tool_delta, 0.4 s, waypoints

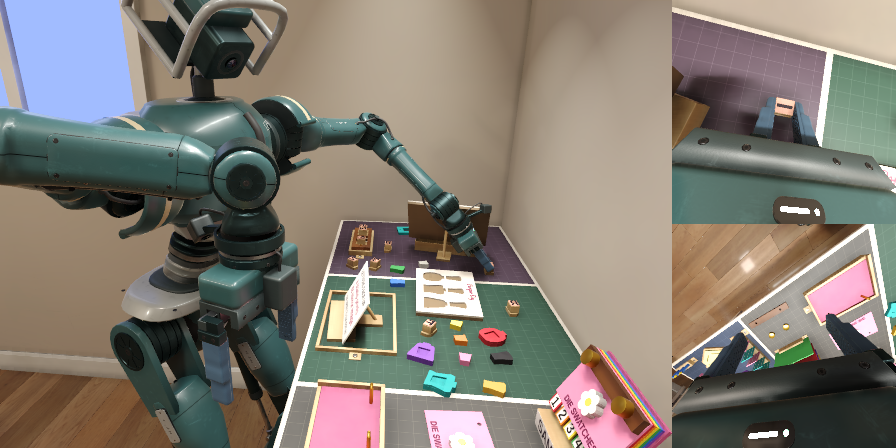R -86 313 424, 0 100 0, 45 0 89, 110. L 419 537 1145, 62 78 -6, -12 1 -99, 24. Base. Camera 1364, 0 34 94, 100 0 0

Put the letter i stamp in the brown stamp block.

R500500500 L505522458502500498489 B500500500
